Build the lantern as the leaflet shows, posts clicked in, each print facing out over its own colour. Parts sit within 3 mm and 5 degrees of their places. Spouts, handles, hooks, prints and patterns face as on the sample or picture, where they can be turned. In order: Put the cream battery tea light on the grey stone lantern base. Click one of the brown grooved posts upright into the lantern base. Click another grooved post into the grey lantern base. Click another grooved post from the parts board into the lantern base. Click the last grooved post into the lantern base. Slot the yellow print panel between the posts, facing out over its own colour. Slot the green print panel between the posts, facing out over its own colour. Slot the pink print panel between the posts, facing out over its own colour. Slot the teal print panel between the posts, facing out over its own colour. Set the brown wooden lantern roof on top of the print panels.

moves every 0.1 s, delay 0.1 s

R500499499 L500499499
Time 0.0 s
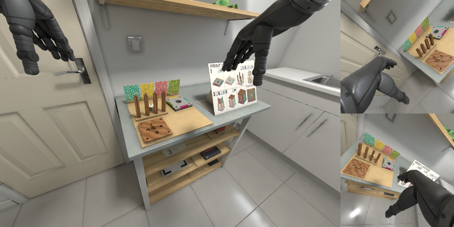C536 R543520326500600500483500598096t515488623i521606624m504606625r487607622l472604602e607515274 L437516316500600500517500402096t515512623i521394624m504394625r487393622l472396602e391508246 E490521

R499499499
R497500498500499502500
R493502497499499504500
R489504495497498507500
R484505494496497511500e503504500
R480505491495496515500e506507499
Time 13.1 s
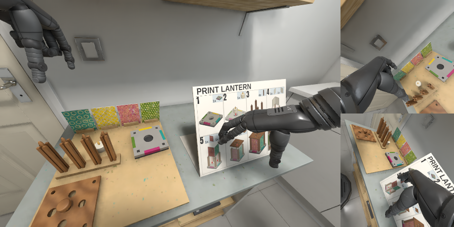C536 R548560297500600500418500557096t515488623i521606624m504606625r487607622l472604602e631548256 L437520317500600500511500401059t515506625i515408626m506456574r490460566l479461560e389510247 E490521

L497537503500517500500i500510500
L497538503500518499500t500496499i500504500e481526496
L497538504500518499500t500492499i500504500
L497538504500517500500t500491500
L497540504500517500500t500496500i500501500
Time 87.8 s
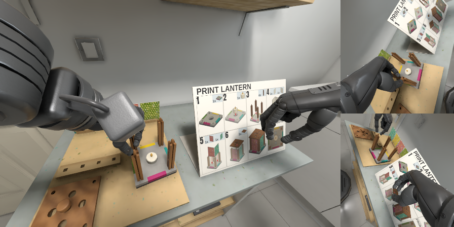C536 R566549300500600500418500557014t515532625i524561626m506561625r490540566l478539560e632550251 L478555295500600500462500407002t515466625i516441626m506456574r490460566l479461559e392515255 E490521

hold
hold
L500504499500501500500
L500509499
L499514499
L499514499
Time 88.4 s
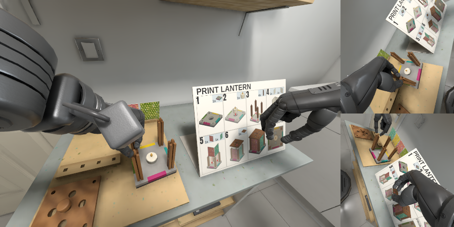C536 R566549300500600500418500557014t515532625i524561626m506561625r490540566l478539560e632550251 L479557295500600500461500408002t515466625i516441626m506456574r490460566l479461559e391516256 E490521

L499514499
L499515499499500500500
L498515499
Li500499500
hold
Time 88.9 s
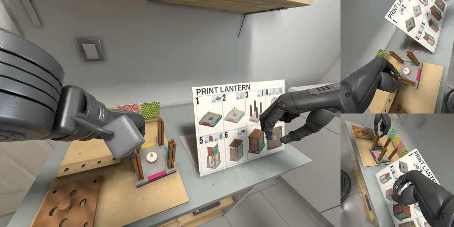C536 R566549300500600500418500557014t515532625i524561626m506561625r490540566l478539560e632550252 L479560296501600501462501408002t515466624i516441625m506456575r490460566l479461559e390518257 E490521

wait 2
L499509499
L499505499t500504500i499496500
L499500499t500508500i499491500e501496498
L499495499t500509500i499490500
L499487499t500509500
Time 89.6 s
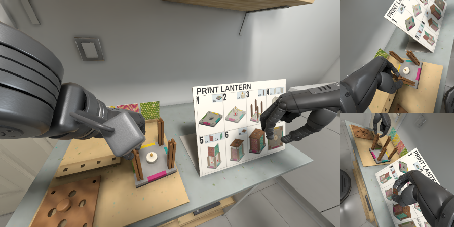C536 R566549300500600500418500557014t515532625i524561626m506561625r490540566l478539560e632550251 L479560295500600499461499408008t515469624i515436625m506456575r490460566l479461559e391517256 E490521

L498479499t500504500i500499500
L495478501501498500500t500499500i500502500
L491481506500496500500
L482488516500492500500i500502500
L472495526500488500500t500499500
